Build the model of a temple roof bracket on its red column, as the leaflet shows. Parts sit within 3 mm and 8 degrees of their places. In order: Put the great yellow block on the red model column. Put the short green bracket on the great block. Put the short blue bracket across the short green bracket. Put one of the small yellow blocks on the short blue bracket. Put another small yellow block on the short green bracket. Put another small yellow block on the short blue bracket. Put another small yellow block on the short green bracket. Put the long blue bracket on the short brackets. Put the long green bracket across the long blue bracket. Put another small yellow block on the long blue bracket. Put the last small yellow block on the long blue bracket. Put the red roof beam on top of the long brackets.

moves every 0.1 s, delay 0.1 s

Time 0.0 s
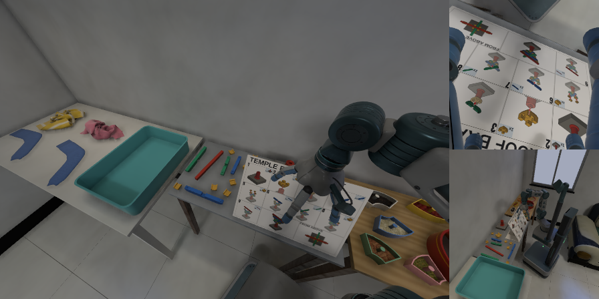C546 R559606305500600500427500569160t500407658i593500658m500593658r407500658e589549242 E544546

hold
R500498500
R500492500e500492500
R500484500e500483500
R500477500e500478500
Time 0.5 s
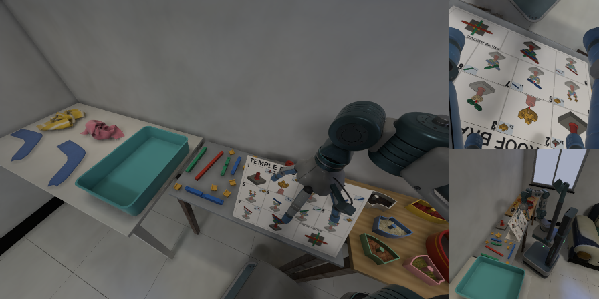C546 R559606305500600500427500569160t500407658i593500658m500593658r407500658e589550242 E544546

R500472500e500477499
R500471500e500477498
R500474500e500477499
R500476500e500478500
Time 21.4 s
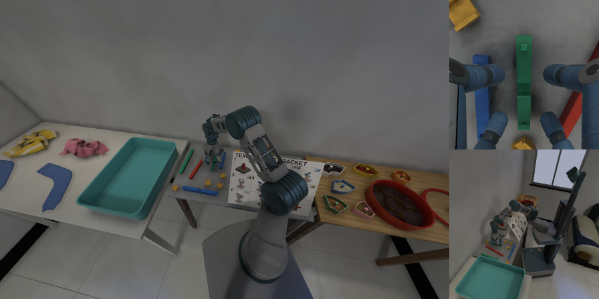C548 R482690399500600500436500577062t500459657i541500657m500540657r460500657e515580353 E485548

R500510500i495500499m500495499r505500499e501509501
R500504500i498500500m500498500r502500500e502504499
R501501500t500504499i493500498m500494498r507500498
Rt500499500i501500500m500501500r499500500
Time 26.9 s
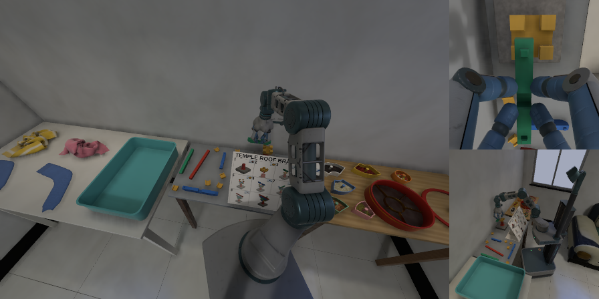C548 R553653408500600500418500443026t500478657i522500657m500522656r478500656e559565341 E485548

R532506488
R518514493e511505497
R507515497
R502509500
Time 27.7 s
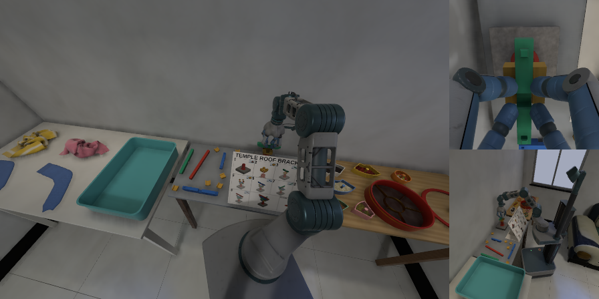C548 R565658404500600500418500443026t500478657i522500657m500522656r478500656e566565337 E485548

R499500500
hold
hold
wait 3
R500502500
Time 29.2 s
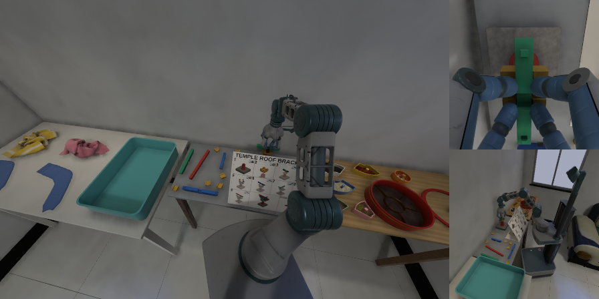C548 R565662404500600499418499442025t500478657i522500656m500522656r478500656e566567339 E485548

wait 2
R500501500t500507497i487499494m501488495r511499495
Rt500502499i496500498m500496498r504500498
Rt500499500i501500500m500501500r499500500
Rt500497500i503500500m500503500r497500500
Rt500495500i505500500m500505500r495500500
Rt500492500i508500500m500508500r492500500
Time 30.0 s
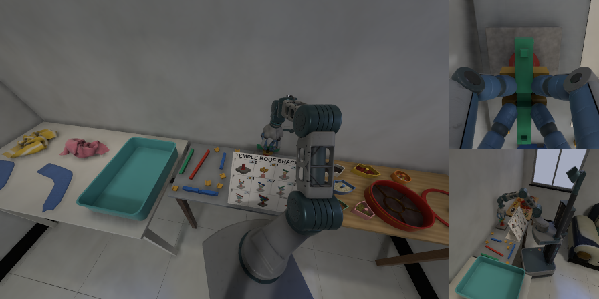C548 R565663404500600499418499442029t500476657i524500657m500524657r476500657e566567339 E485548

Rt500491500i508500500m500508500r491500500
Rt500492501i505500501m500505501r494500501
Rt500494501m500502501r498500501
Rr498500501
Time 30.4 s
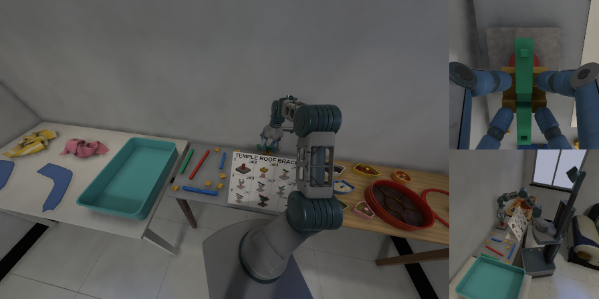C548 R565663404500600499418499442046t500467657i532500657m500532657r468500657e566567339 E485548

R500499500t500504499i493500498m500493498r506500498
R500494500t500510497i486500495m500486495r513500495
R499486501t500513496i482500493m500482493r518500493
R497474501t500499502i505500502m500505502r496500502
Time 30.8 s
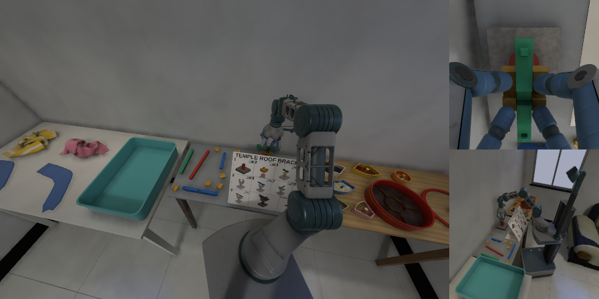C548 R565661404500600499418499442034t500471656i524500655m500524655r475500655e566567339 E485548

R493467501t500494503i511500504
R480474503t500493503
R465487506
R454503508m500502500
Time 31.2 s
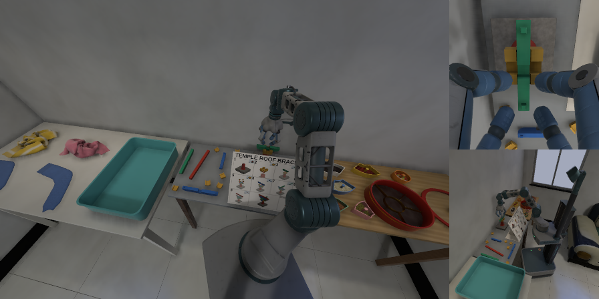C548 R558650405500600500418500442043t500468658i531500657m500531657r469500657e564563337 E485548

R452515508i501500500
R458518507500504500500
R465516506500509500500
R472514505500514500500
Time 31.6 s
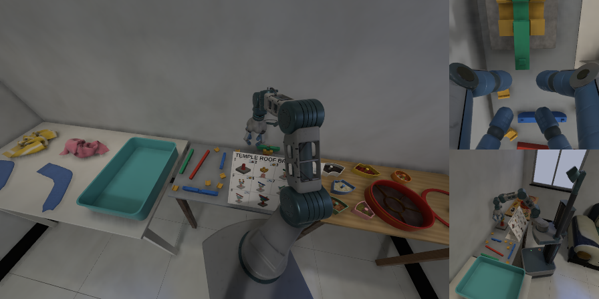C548 R540655408500600499416500446044t500468658i532500658m500532657r468500658e555565341 E485548

R476512505500517500500
R478510504500519500500e489508507
R479509503501519500500
R480509503501519500500
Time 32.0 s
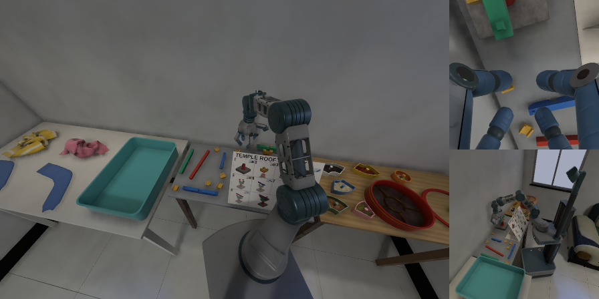C548 R530660410500600499405500469044t500468658i532500658m500532657r468500658e548568346 E485548

R481509503500519501500
R482509503500520501500
R482509503500520500500
R481509503500519500500
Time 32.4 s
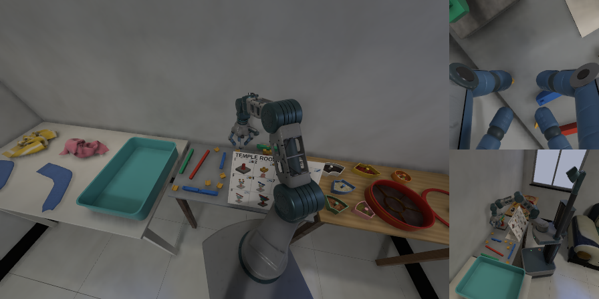C548 R521664411500600499400500498044t500468658i532500658m500532657r468500658e544570348 E485548

R481509503501519500500
R483509503501519500500
R483508503500519500500
R482509504500519500500
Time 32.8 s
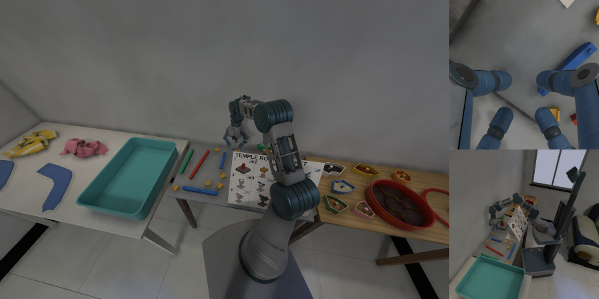C548 R514668412500600500403500526044t500468658i532500658m500532657r468500658e538571351 E485548

R483511503500519500500
R483512502500519500500
R483513503500519500500
R484514503501519500500
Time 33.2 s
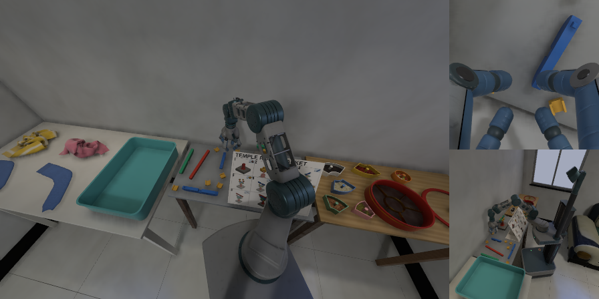C548 R506672413500600499415500552044t500468658i532500658m500532657r468500658e533574354 E485548

R484516503501519500500
R486519502500519500500e490513507
R488522503500519500500e492515507
R492523501500515500500
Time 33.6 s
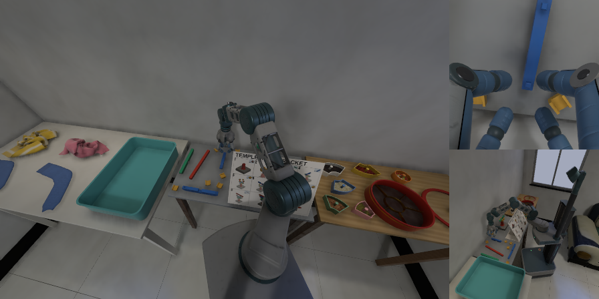C548 R500680414500600499433501574044t500468658i532500658m500532657r468500658e528578357 E485548

R495522500501510500500
R498514500501505501500
R500505500
hold
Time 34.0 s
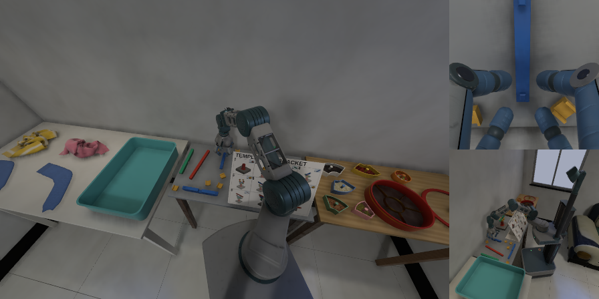C548 R498688414500600500444500583044t500468658i532500658m500532657r468500658e525583360 E485548

hold
hold
R500506499500500499500
R500513499
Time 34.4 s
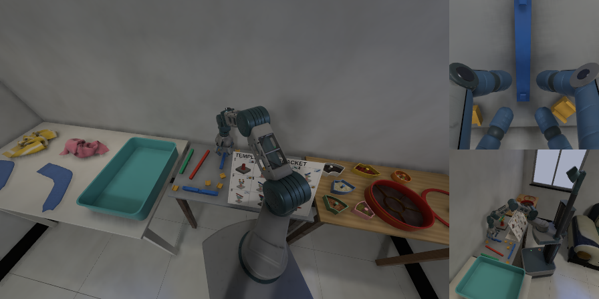C548 R498688415500600500443500582044t500468658i532500658m500532657r468500658e525584360 E485548

R500518500
R501517500
R501511500
R500504500
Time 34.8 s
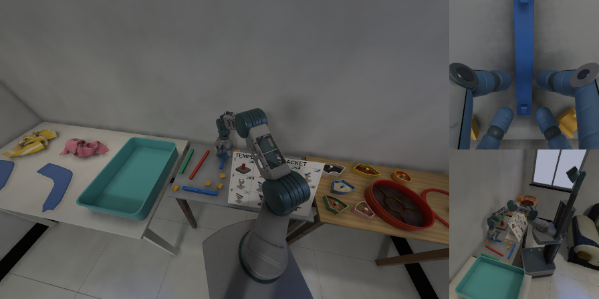C548 R498695414501600500443500582044t500468658i532500658m500532657r468500658e524587362 E485548

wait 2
R500500500
Rt500506500i494500500m500495500r506500500
Rt500512500i488500500m500489500r512500500
Rt500512500i488500500m500489500r512500500
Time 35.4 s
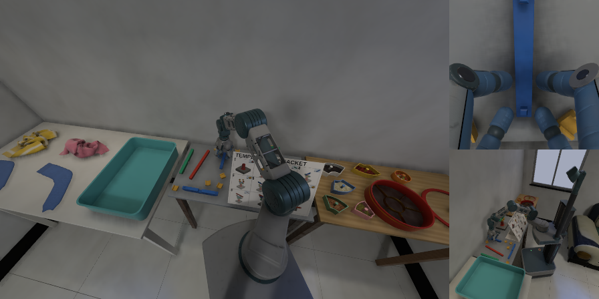C548 R498695414500600500443500582040t500471658i530500658m500530657r470500658e524587362 E485548

Rt500503499i496500499m500497499r504500499
Rt500504497i492500496m500493496r507500496
Rt500509494i485500491m500486492r514500492
Rt500511494i482500491m500483492r517500491
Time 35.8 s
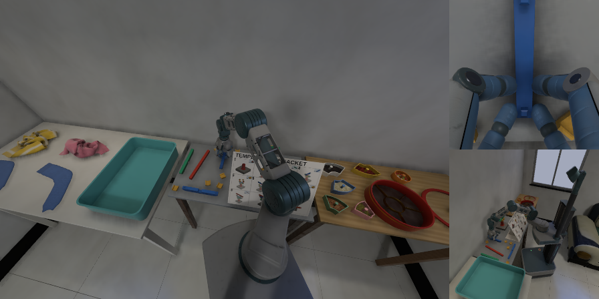C548 R498695414500600500443500582028t500477657i524500657m500524657r477500657e524587362 E485548

Ri484500492m500485493r515500492
Rt500509496r514500493
hold
R500499500
R500494500
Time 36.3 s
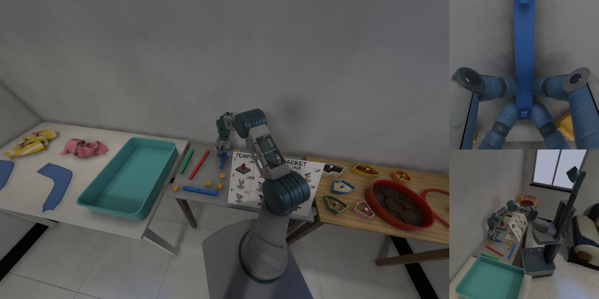C548 R498695414500600500443500582025t500478656i522500656m500523656r478500656e524587362 E485548

R501487499
R504476498
R510468496
R521463493
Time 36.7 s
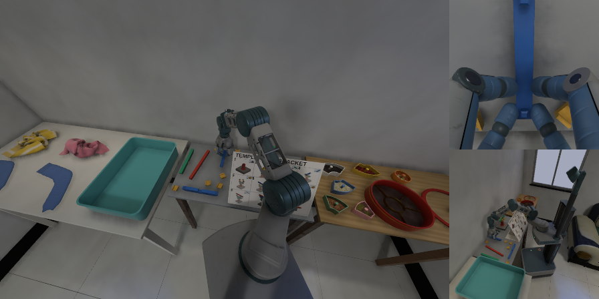C548 R500688414500600500443500582025t500478656i522500656m500523656r478500656e525584360 E485548

R530463489
R537465486499500500500
R540468485
R542471487
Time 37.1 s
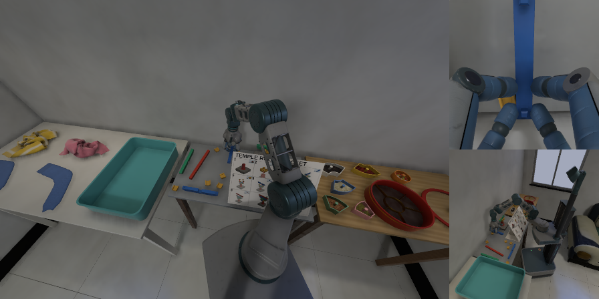C548 R513673409500600501443500582025t500478656i522500656m500523656r478500656e535572352 E485548

R543471489
R543471493e528488481
R543470497499499500500
R543470502
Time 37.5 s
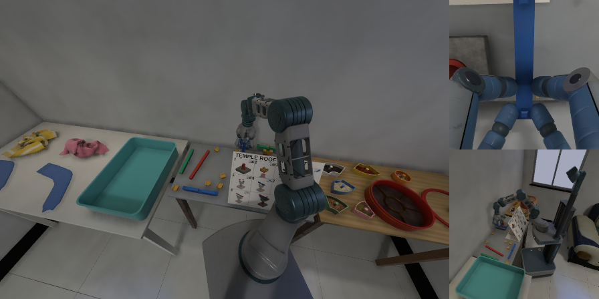C548 R531660405500600500443500582025t500478656i522500656m500523656r478500656e547564343 E485548

R543471506
R542472510
R543473513
R542479514
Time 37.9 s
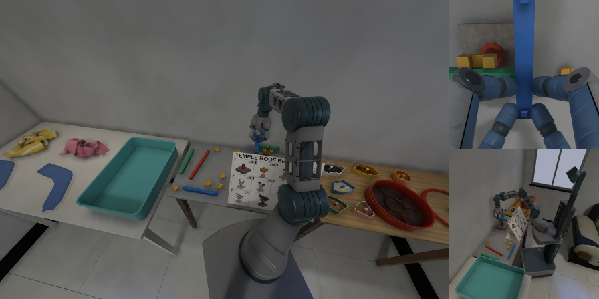C548 R549648409500600500443500582025t500478656i522500656m500523656r478500656e556562340 E485548

R540488515
R532505512
R523520508
R512526504
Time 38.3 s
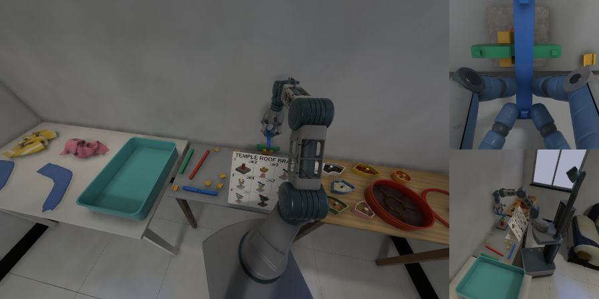C548 R564646414500600499442500582025t500478656i522500656m500523656r478500656e562565343 E485548

R504523502
R500515500
R499506500
hold
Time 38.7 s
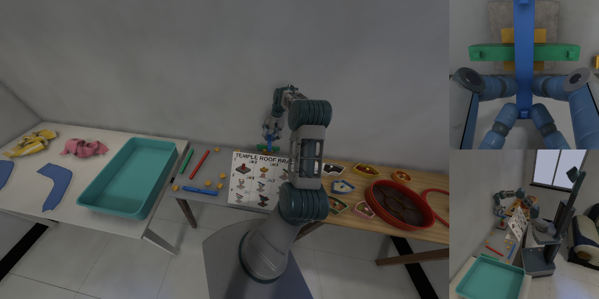C548 R567654415500600499443500582025t500478656i522500656m500523656r478500656e564568346 E485548

hold
R500502499501500501500
R500505498
R500507498i484499492r514499493
R500507500
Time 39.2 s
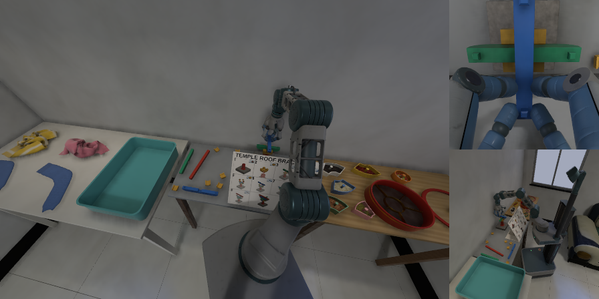C548 R567655415499600500443499582025t500478656i522500656m500523656r478500656e564567346 E485548

R500507500
R501508500i484499492m501486494r514499494e503505501
R500508500i484499492m501486494r514499494
R500508500i484499492m501486494r514499494
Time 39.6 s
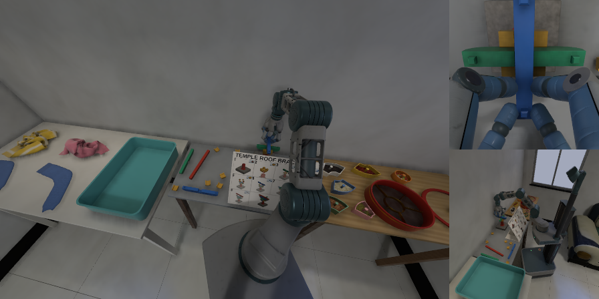C548 R567658415499600500443499582026t500478656i522500656m500523656r478500656e565569346 E485548

R500508500i484499492m501486493r514499493
R500508500500499500500i484499492m501486493r514499493
R500505500i484499492m501486493r514499493
R500502500i484499492m501486493r514499493
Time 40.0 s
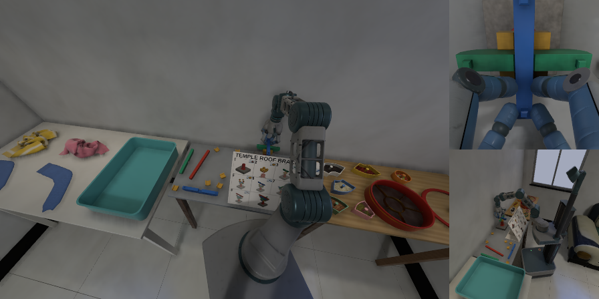C548 R567662415499600500442499582026t500478656i522500656m500523656r478500656e565570347 E485548

R500501500i484499492m501486493r514499493
Ri484499492m501486493r514498493
Rt500508497i484498492m501486494r514498493
Ri484498492m501486494r514498493
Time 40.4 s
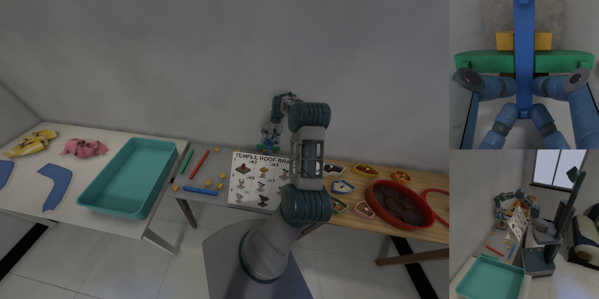C548 R567663415499600500442499581026t500478656i522500656m500523656r478500656e565570348 E485548

Ri484498492m501486493r514498493
Rt500504498i492499496m500493497r507499497
Rt500500499i499500500m500500499r500500499
Rt500498500i502500500m500502500r498500500
Rt500496500i504500500m500504500r496500500
Rt500493500i507500500m500507500r493500500
Rt500492501i508500501m500508501r492500501
Rt500494501i507500501m500505501
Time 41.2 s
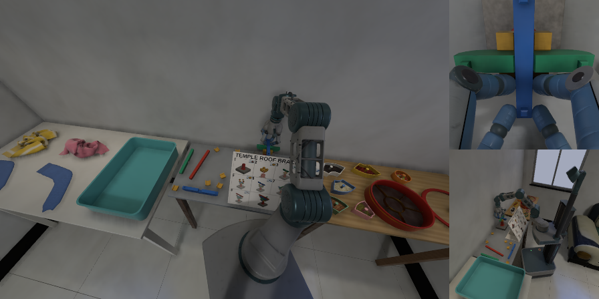C548 R567663415499600500442499581034t500473656i526500657m500527656r474500656e565570348 E485548

Rt500497501r497500501
hold
hold
R500497500t500498501i502500500
R500491500
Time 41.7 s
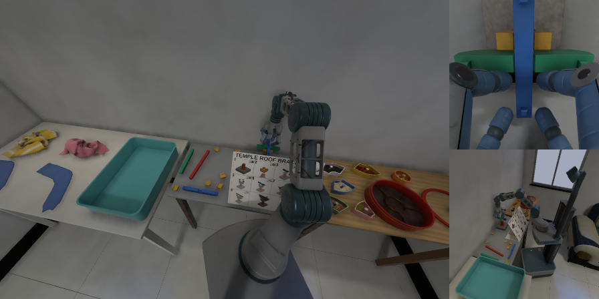C548 R567663415499600500442499581044t500469657i532500657m500532657r468500658e565570348 E485548

R498482499t500499500i500500501
R495475498t500501500i499500500
R485477494
R469487488500499500500
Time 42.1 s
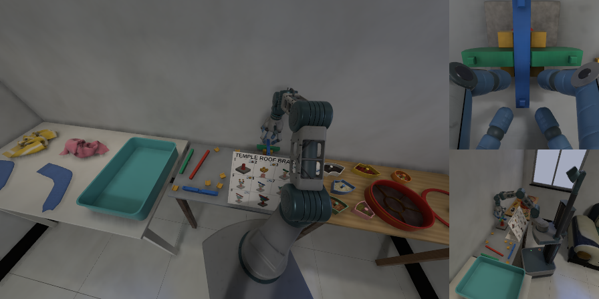C548 R566656414499600500442499581046t500467658i533500658m500532657r468500658e564568345 E485548

R456497485500498500500i499500500
R449503486500497500500
R447506495499497500500
R447507508499496500500
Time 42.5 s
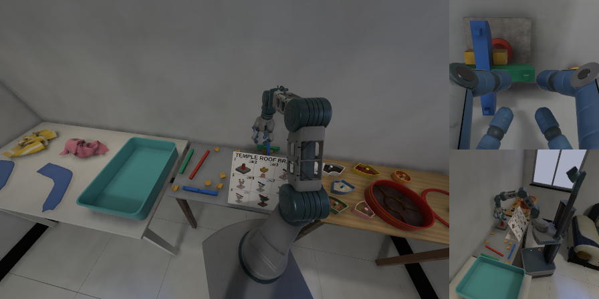C548 R549653409499600501440499580045t500468658i532500658m500532657r468500658e557563341 E485548

R451512518500496500500e474515521
R459520523500497500500
R469531521500497500500
R478544516500497500500
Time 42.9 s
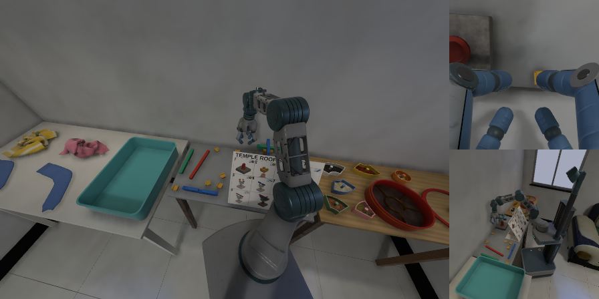C548 R529658414500600500436500577045t500468658i532500658m500532657r468500658e546568349 E485548

R487551510501497500500
R494552505501497500500
R497546503
R499536501501499500500
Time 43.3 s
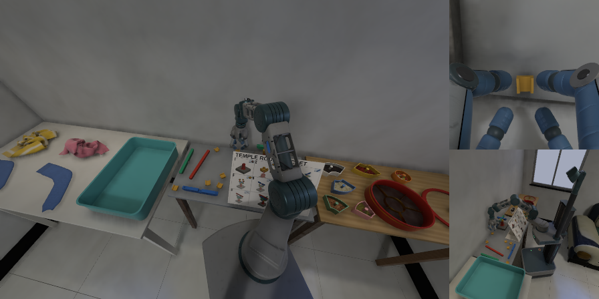C548 R522678419500600499433501574045t500468658i532500658m500532657r468500658e539578358 E485548

R501523500501499500500
R501510500
hold
R500500500
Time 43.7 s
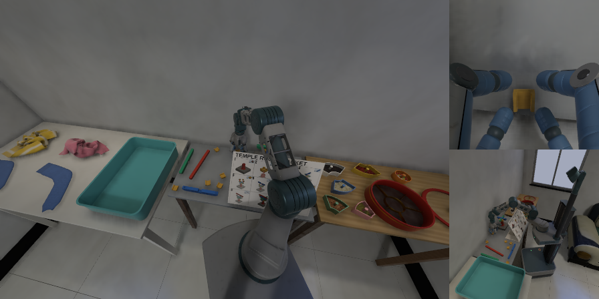C548 R521689419500600500432500573045t500468658i532500658m500532657r468500658e538584362 E485548

hold
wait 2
Rt500489500i511500500m500511501r489500500
hold
Ri509500500m500509500r491500500
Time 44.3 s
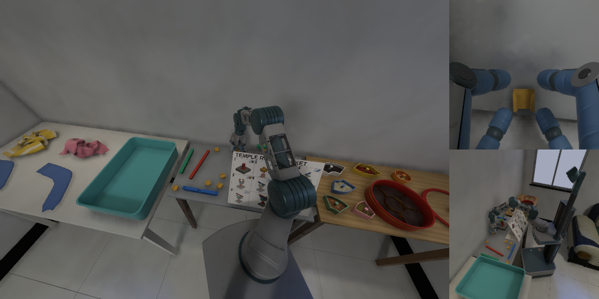C548 R521689419500600500432500573054t500463658i536500658m500536658r464500658e538583362 E485548

hold
hold
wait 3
R500504500
R500510500
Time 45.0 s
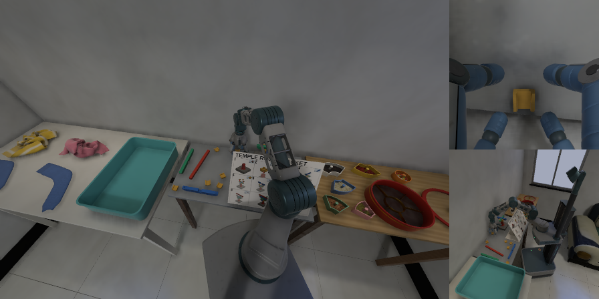C548 R521689419500600500432500573066t500457658i542500658m500542657r458500658e538583362 E485548

R500516499e500511504
R500519499e501514503
R500515500e499511505
R500508500
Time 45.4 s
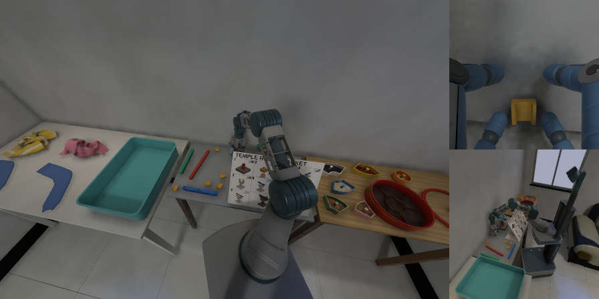C548 R521696419500600500432500573066t500457658i542500658m500542657r458500658e538588363 E485548

hold
hold
hold
R500500501
hold
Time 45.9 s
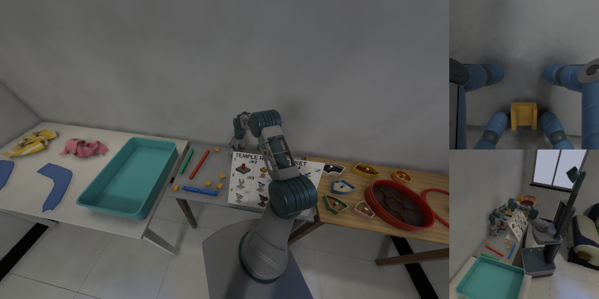C548 R521697419500600500432500573066t500457658i542500658m500542657r458500658e538589363 E485548

R500500500t500506500i493500500m500494500r506500500
Rt500513500i487500500m500488500r512500500
Rr512500500
Rt500503499i496500499m500497499r504500499
Rt500505498i492500497m500492498r509500497
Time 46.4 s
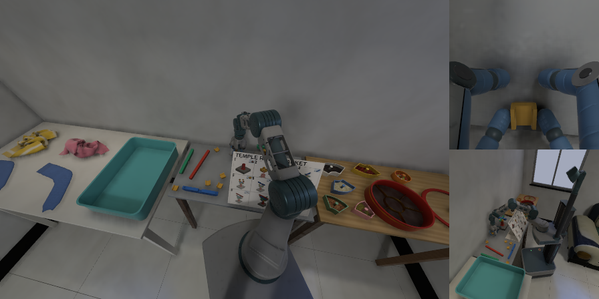C548 R521697419500600500432500573047t500468658i533500658m500533657r466500658e538589364 E485548

Rt500507497i488500495m500487495r513500495
Rt500510496i485500494m500484494r516500494
Rt500506498i490500496m500486495
hold
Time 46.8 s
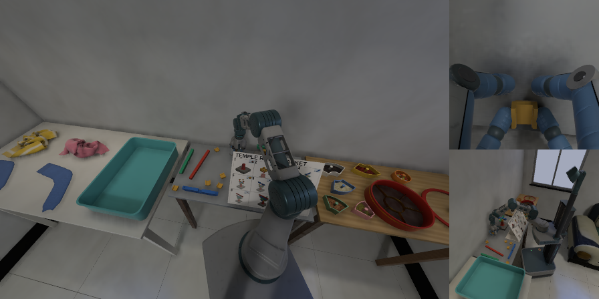C548 R521697419500600500432500573037t500475655i522500654m500531657r469500657e538589364 E485548

hold
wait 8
R500499500
R500494500
R500489500
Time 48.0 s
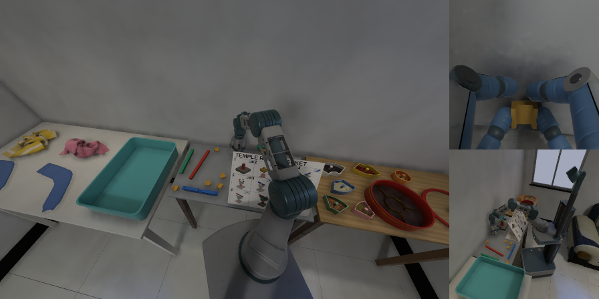C548 R521697419500600500432500573035t500477654i517500652m500531657r470500657e538589363 E485548

R500486500
R500486499
R500491500
R500497500
